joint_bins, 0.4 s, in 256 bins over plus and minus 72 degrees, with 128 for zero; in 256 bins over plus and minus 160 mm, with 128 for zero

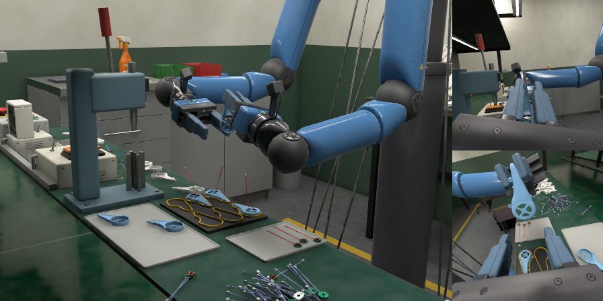R joints -8 11 80 73 -100 88, 433 48 188, -30 91 -29, 95 31 0, 52. L joints 19 -7 91 108 -98 70, 411 107 268, 20 -92 33, -92 -29 -25, 16. Torso joints 718. Base. Camera 740 1178 426, -28 -93 -24, -96 28 1

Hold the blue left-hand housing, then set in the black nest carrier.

127 129 112 154 129 119 141 128 127 129 128 128 128 27 128 128 128 128
